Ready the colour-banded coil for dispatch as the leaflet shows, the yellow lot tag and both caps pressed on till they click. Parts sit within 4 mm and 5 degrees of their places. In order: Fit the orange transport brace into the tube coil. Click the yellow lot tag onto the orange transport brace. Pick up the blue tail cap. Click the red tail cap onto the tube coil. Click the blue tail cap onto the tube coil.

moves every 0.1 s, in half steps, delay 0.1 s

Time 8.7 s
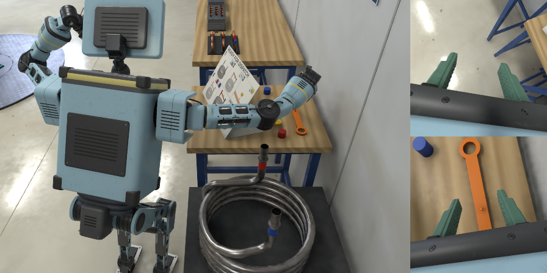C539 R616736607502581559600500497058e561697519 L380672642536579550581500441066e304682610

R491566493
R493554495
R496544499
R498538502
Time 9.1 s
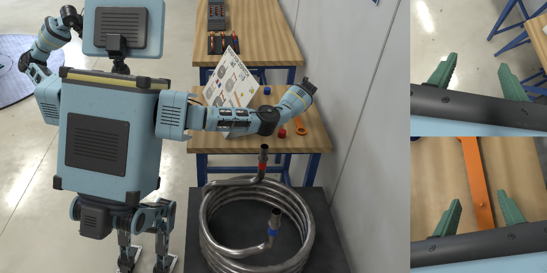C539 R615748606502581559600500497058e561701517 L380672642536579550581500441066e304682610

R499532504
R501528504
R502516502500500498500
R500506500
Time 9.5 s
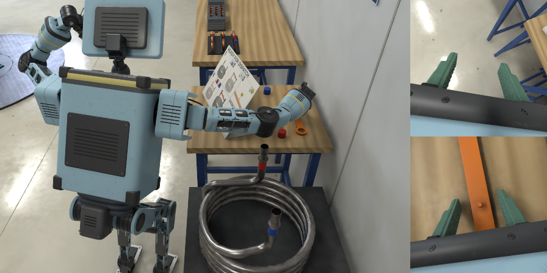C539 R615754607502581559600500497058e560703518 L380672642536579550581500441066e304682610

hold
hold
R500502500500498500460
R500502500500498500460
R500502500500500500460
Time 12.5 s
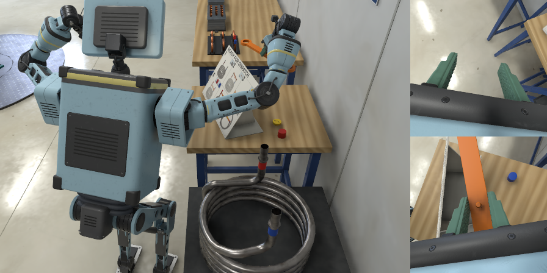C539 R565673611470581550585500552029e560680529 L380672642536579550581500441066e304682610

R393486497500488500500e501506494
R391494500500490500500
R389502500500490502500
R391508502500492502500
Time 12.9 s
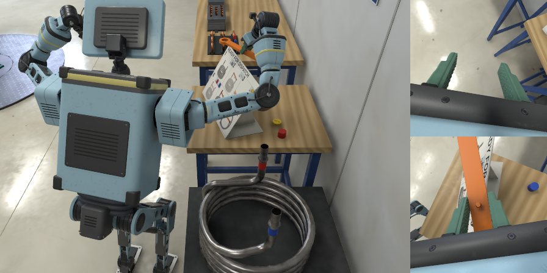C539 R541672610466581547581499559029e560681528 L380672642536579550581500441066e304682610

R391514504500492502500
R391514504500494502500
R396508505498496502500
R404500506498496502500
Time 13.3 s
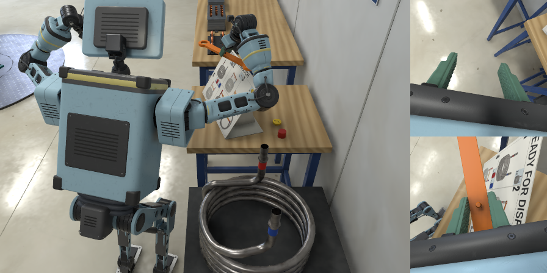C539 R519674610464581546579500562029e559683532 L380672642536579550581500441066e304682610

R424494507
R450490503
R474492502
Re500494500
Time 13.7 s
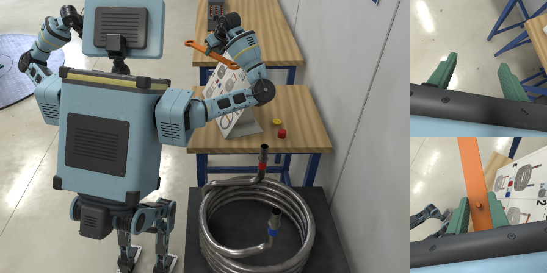C539 R506673611463581545578500563029e557681538 L380672642536579550581500441066e304682610

hold
R502498500
hold
B500501495
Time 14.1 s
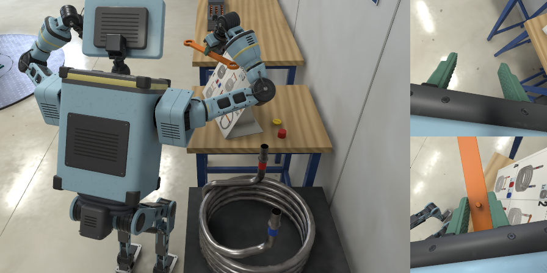C539 R507673611463581545578501563029e558681538 L380672642536579550581500441066e304682610

B501502487
B503503477
B505504468
B506506460
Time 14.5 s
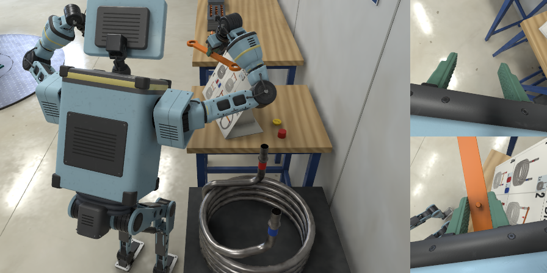C539 R513673605467581548583501556029e558681530 L389672646540579547576500435066e310682618

B506507452
B507508444
B509509437
B510510432
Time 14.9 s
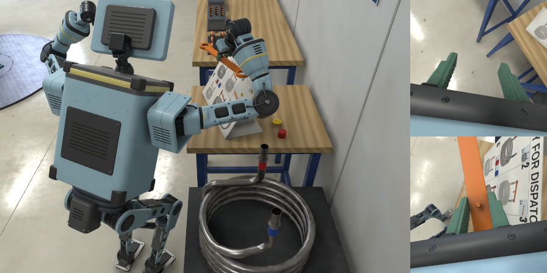C539 R524672592474581552590500543029e557681510 L407672652546579540565500424066e327682638

B510510427
B510510424
B511511420
B511511419
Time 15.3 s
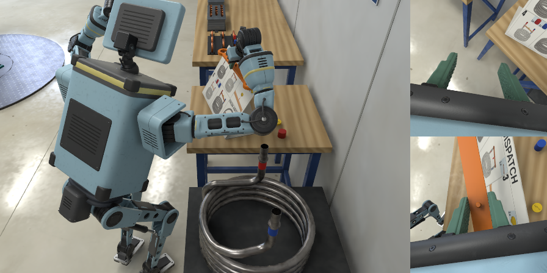C539 R537673571487581557598500522029e551681483 L437672655554579529546500411066e355682660

B511511419
B511511419
B511511421
B511511424
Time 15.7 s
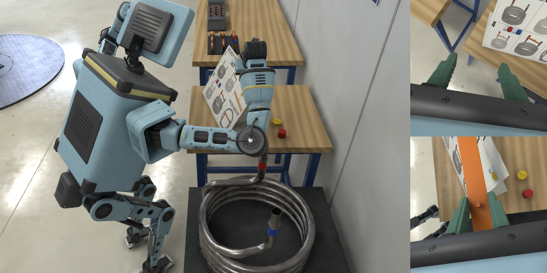C539 R545673545501581558600501497029e537681456 L469672651560579515523500403066e390682675

B510510428
B509509432
B508509438
B508508445
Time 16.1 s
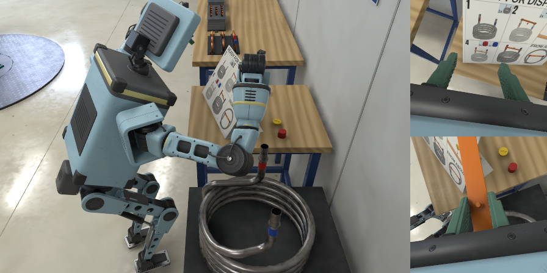C539 R547673520514581557597501475029e520681437 L497672641561579501501500400066e422682682

B507507453
B505505460
B504504468
B503503478
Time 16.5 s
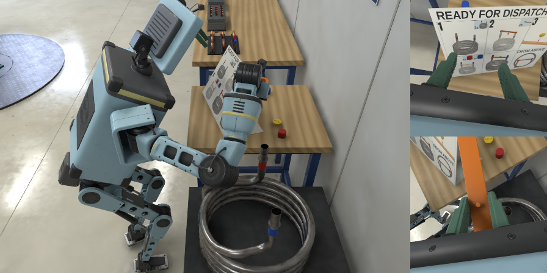C539 R546673509520581555594501465029e509681427 L508672634561579494490500400066e442682682

B501502488
hold
hold
hold
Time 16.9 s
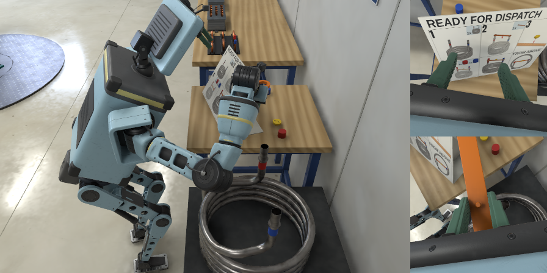C539 R545673506521581554593501463029e507681426 L510672632561579493488500401066e445682682

hold
hold
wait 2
E488500
E462500
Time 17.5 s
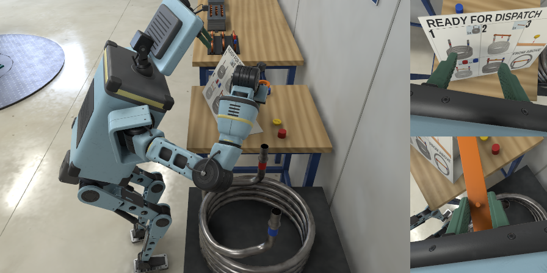C539 R545673506521581554593501463029e507681426 L510672632561579493488500401066e445682682

E429500
E396500
E373500
E362500
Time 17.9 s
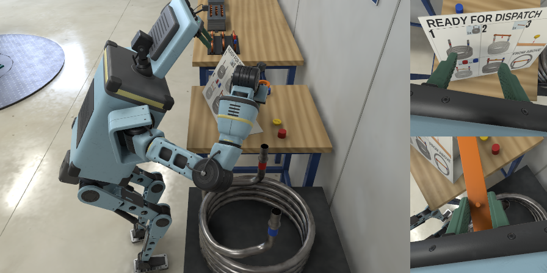C539 R545673506521581554593501463029e507681426 L510672632561579493488500401066e445682682

E365500
E381500
E409500
E445500
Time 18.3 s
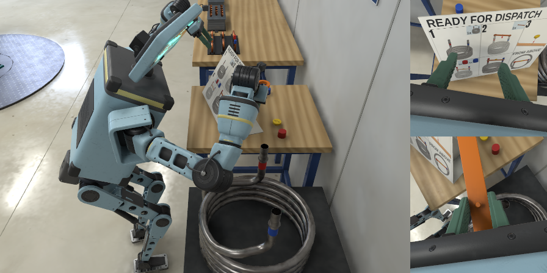C539 R545673506521581554593501463029e507681426 L510672632561579493488500401066e445682682

hold
hold
hold
hold
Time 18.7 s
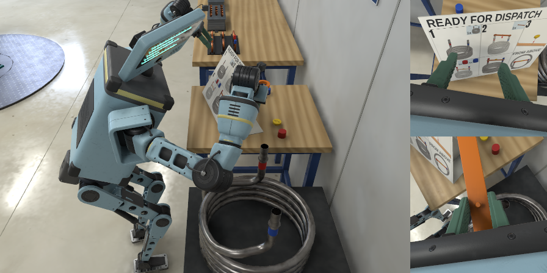C539 R545673506521581554593501463029e507681426 L510672632561579493488500401066e445682682

hold
hold
R498514481500494500500 L514502479498506501500e508488497
R496530458500488500500 L529506456497510500500e523488490
R495548434502480499500 L545508431496514498500e549494476
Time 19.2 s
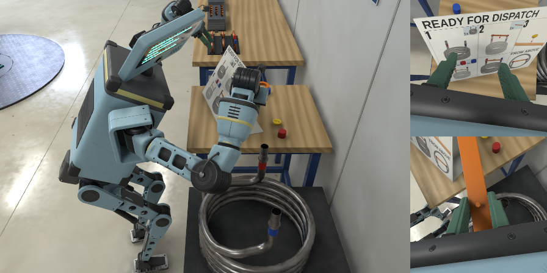C539 R545676502519581555594500467029e504683423 L513673628561579490485499401066e447680681

R493560420502476499500 L556510415494518499500
R494564412500476500500 L561508409496518501500
R497562410500478500500 L563506407496518501500
R499560408500482500500 L564506409496516501500
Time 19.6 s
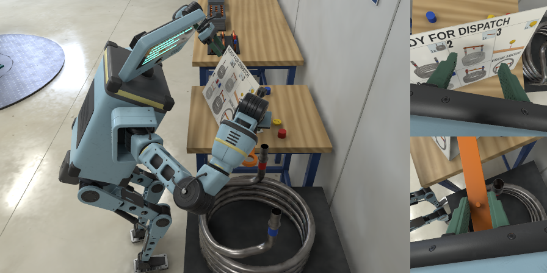C539 R544689484509581559599500484029e489689411 L527674609558579479472496404066e464680672

R497558407498486501500 L564506409496516501500
R496556408497488500500 L565504411494514499500
R495554416499490498500 L565504411494514499500
R503548440499492498500 L564506412496514501500
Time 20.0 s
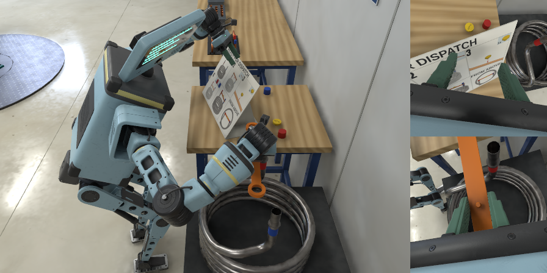C539 R544702465504581559600500494029e476687404 L541675590554578470461492408066e479680658

R509538466498494501500 L564506412497514500500
R509522486 L565510411497514500500
L563512410496514501500
R500498500499500498500 L559514408496514501500
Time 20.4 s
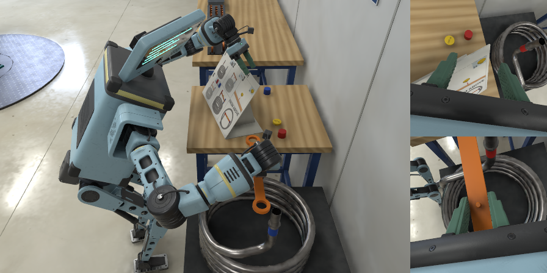C539 R545707460501581558600501497029e475687403 L555678570550578463452489413066e490679641

R498498501 L556518408494516499500
L555524406494516499500
L551528409496516501500
L547528410496518501500
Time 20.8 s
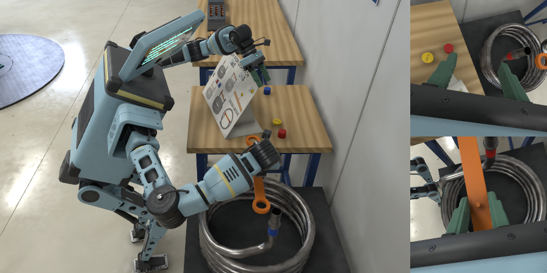C539 R545707460502581558600500497029e475687403 L568683547543577453440485421066e496679623

L542528416496518501500
L532522436496514501500
L522512456496510501500
L512504479
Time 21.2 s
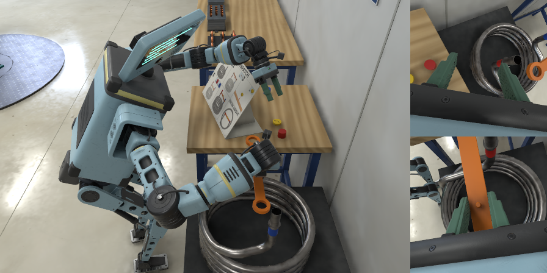C539 R545707460502581558600500497029e475687403 L574687535537577448433483428066e499678607

hold
L501500502
hold
R503500500
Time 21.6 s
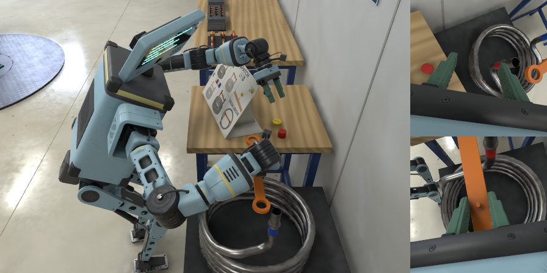C539 R545707460502581558600500497029e475687403 L575687534537576447433483428066e499678606

R517502502
R535506506502498499500
R549512508e544512519
R553514507502500499500e544512522
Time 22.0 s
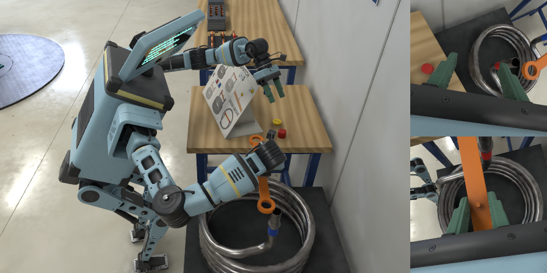C539 R552709461501581559600500498029e481690406 L575687535537576447433483428066e499678606

R539514506
R522518503
R510510500
hold
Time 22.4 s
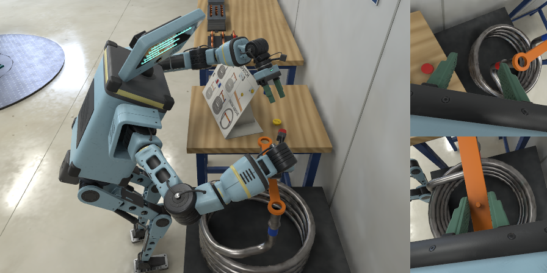C539 R558712462502581559600499497029e486692409 L575688535537576447433483428066e499678606

hold
R500504500500498497500
R501510502
R500514500
R500512500
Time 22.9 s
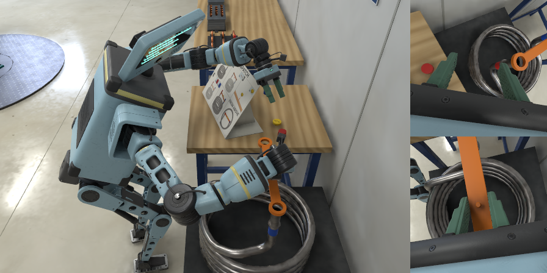C539 R558713462503580559600498498029e485692408 L575687535537576447433483428066e499678606

R500512500
R500512500
R499512498
R500510500
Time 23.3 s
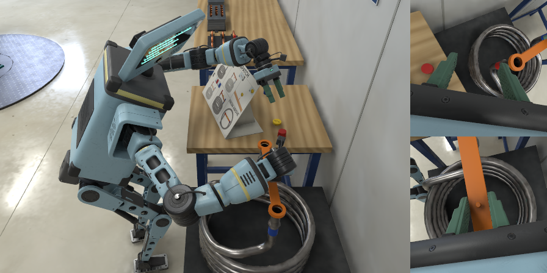C539 R558716462503581559600498498029e484692408 L575687535537576447433483428066e499678606

R502506499
hold
R500500500
hold
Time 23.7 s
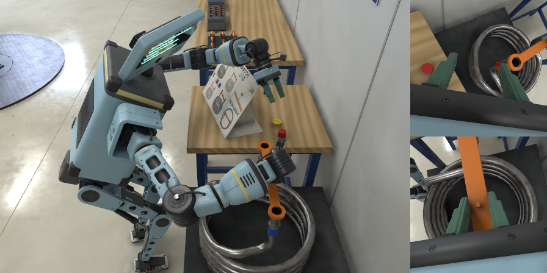C539 R558717462503580559600498498029e484693408 L575687535537576447433483428066e499678606

R500502500
R500518500
R500536500
R502546499
R502546499
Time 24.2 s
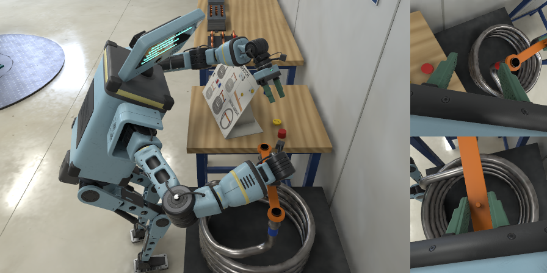C539 R558723462503580559600498498029e483693408 L575687535537576447433483428066e499678606

R500536500
R500524500
R502516499
R502512499
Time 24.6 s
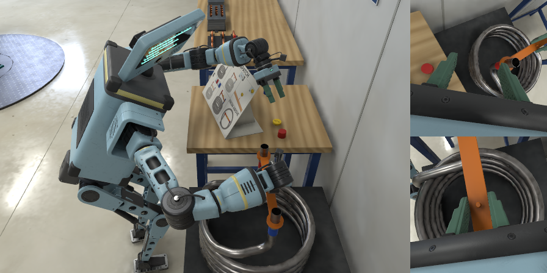C539 R558730462503580559600498498029e482694407 L575687535537576447433483428066e499678606

R502508499
hold
hold
R500500500
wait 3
R500500500500500500522
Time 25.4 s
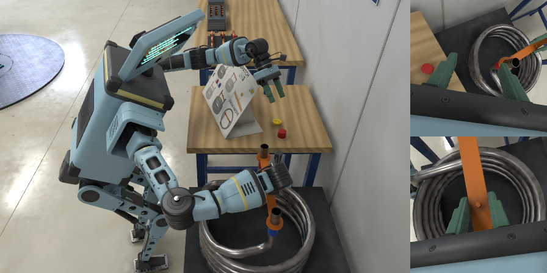C539 R558731462503580560600498498029e482694407 L575687535537576447433483428066e499678606

hold
hold
hold
R500492497 L496498508
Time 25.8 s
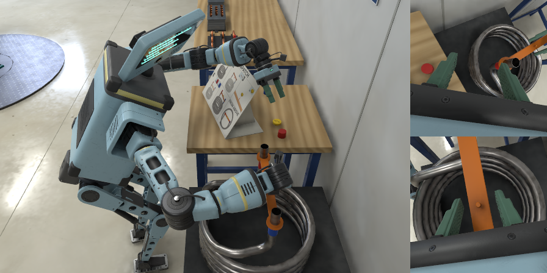C539 R558731462503580560600498498051e482694407 L575687535537576447433483428066e499678606

R500474490 L486492525502498499500
R503452490499500498500 L473484548503494498500
R506432505499504498500 L461476572505492496500
R512428533498508501500 L455470586505492496500
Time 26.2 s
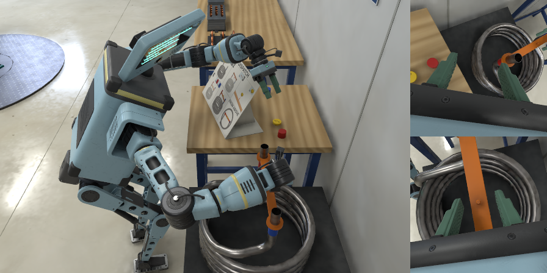C539 R559721461504580559600497497051e483693408 L569684544541577450436486425066e497679618

R522438566500510503500 L451470592504492499500
R529454588500510500511 L449474591504490499500
R532464599500508500500 L446478591504490499500
R533470603500508500513 L441482592504492499500
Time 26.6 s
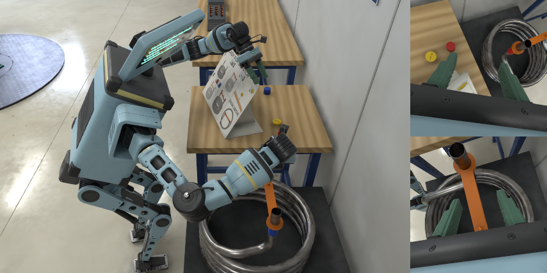C539 R565709481508581558599498489069e495695415 L556678566546577457442490419066e492679637

R534480605500510500500e563500553 L439488591504494499500
R534488605500510500500e559498555 L436492591504494499500
R534494605500510500500e559500561 L435494589504492499500
R534502605500510500500e554504565 L435496587504492499500
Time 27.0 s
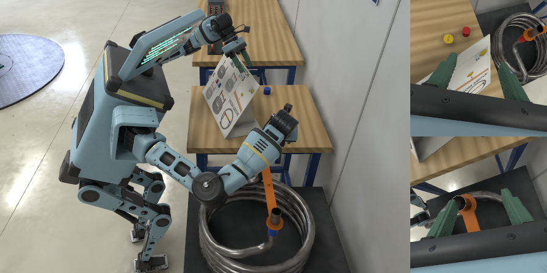C539 R571707501511581557599499483070e508695428 L544676583549578461446493416066e482681654

R534510605500510500500e551502567 L435496587503494500500
R533518603500508500500 L433496588503494500500
R531524604498508501500 L433496591503494500500
R528526604497510500500 L435492589504494499500
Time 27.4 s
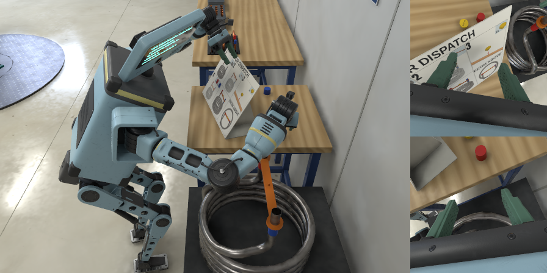C539 R578710524514582556597500477070e518696443 L530676602552578466450496414066e468683669

R524532602499510498500 L435492589504494499500
R523534600500510500500 L436490588503492500500
R522538599500510500500 L440488583503492500500
R523540600499510498500 L448488574504494499500
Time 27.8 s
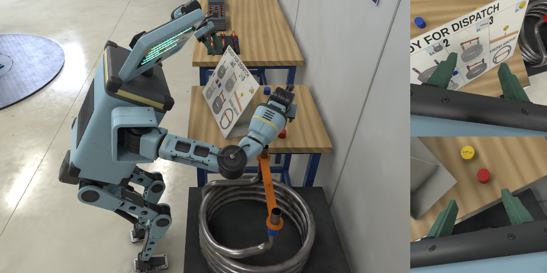C539 R582717546518582554595500469070e525698461 L516673620555578471455498411066e451684680

R522544599497510500500 L461492557504496499500
R519546596498510501500 L475496536503496500500
R517550590500512500500 L489498516
R517548575500512500500
